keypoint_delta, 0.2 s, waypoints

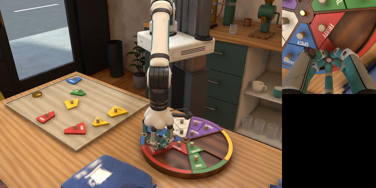R 46 589 733, 0 100 0, -86 0 -51, 20, tips 0 -19 147, 17 -5 147, 11 15 147, -11 14 147, -16 -5 146. Base. Camera 637, -1 47 88, 100 3 0

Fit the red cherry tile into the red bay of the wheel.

R497482502483500490516500509t500510495i488504493m493490494r507491493l511504494 B500500500
